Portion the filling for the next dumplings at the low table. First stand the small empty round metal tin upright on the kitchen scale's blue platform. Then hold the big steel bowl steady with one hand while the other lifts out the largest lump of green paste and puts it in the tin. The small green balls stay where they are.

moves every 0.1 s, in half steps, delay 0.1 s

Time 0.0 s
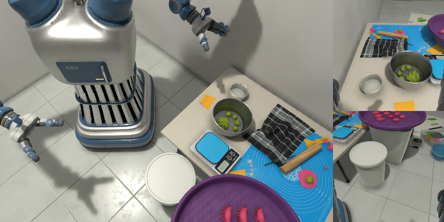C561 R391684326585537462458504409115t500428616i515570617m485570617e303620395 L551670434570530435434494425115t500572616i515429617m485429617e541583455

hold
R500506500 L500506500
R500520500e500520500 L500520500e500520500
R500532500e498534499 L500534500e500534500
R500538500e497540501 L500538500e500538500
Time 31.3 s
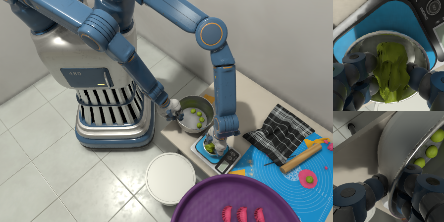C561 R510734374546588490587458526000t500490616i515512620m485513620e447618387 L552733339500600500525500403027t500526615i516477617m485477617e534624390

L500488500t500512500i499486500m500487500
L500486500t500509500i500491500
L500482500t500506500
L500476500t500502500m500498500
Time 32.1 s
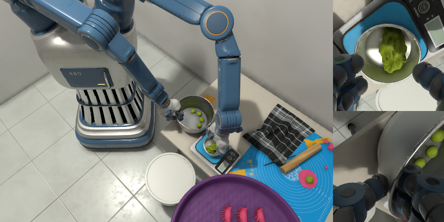C561 R510734374546588490587458526000t500490616i515512620m485513620e447618387 L552722339500600500525500403050t500537616i515465617m485464617e538613392

L500466500
L500480500
hold
hold
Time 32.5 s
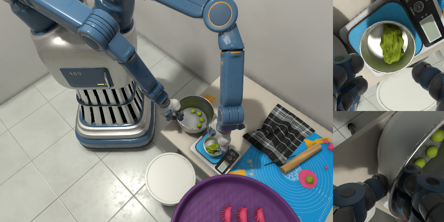C561 R510734374546588490587458526000t500490616i515512620m485513620e447618387 L552717339500600500526500403050t500537616i515465617m485464617e539609393

Rt500505497i501495497m498495497 L494496523494502501500t500498500i500503500m500503500
Rt500502499i500498499m499498499 L489490545491504503500t500495500i500505500m500505500
Rt500499500i500501499m500501499 L485484562488506504500
Rt500498500i500502498m500502498 L478482572483508503500t500498500i500502500m500502500
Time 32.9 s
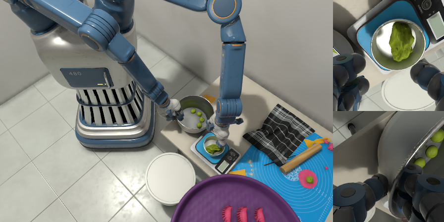C561 R510734374546588490587458526001t500490616i515513620m485514620e447618387 L549715347498600494523494403043t500534616i515468618m485468617e542603401

Rt500498500i500503498m500503499 L474480584481508506500t500499500i500501500m500502500
R499496502t500498500i500504499m500503499 L474480596480508508500t500499500i500502500e518454592
R491482503t500493499i500506499m500506499 L471482599478510507500t500496499i500504499m500503499e512462593
R482466505t500487499i500510499m500510499 L470486598478510507500t500499500i500501500m500501500e506468591
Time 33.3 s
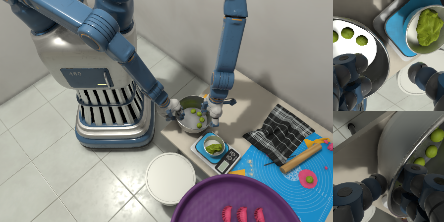C561 R509732375546588490587458526008t500486616i515517618m485517618e448616387 L543711368493597479516480403040t500532616i515470617m485470617e546592420

R474452506503502499500t500484499i500516499m500514499 L471492599478510507500i500499500e501482595
R464446510506506499500t500482500i500519499m500517500 L469506600478510507500e497494587
R459444514511514495500t500481500i500520500m500519500e472438449 L470520594478508507500m500499500e496502545
R453450516518522491500t500481500i500519500m500520500e454454435 L472534587479508505500e500512522
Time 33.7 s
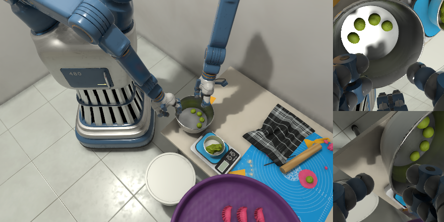C561 R501720377547588491587455519043t500467616i515534617m485533618e445602379 L537712389487592463511464407039t500531616i515470617m485470617e545590436

R452456518523526491500t500481500i500519500m500520500e448466434 L476542575484508506500e501530520
R453458519523526491500t500480500i500519500m500520500e443476437 L482544563487506505500e500544524
R452460518522526489500t500480500i500520500m500520500e438482438 L486540549491504503500e498542521
R454462517522526489500t500480500i500519500m500519500e436490445 L491530535492502502500e498534518
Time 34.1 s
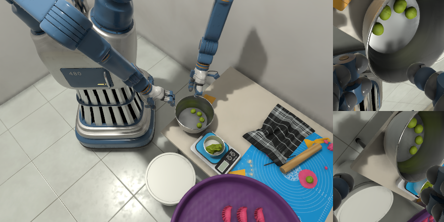C561 R490711381553585495585447493088t500445617i515555618m485555618e432596364 L532722404482587454508455411040t500532616i515469617m485469617e545598441

R460466516520524492500t500483499i500515499m500515499e440494452 L495516518e498518511
R464470514517520492500i500509499e448500462 Le501504503
R471474511514516493500e455500470 L500500500
R477482509511512495500
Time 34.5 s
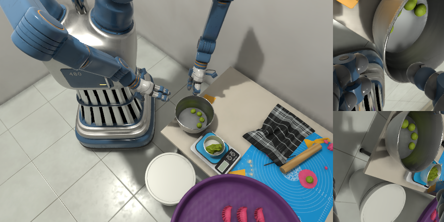C561 R482704384557582498579445473115t500428616i515570617m485570617e420595355 L531724406481586452508453412040t500532616i515469617m485469617e545601443

R488490504507506497500
R496498502503502499500
hold
hold
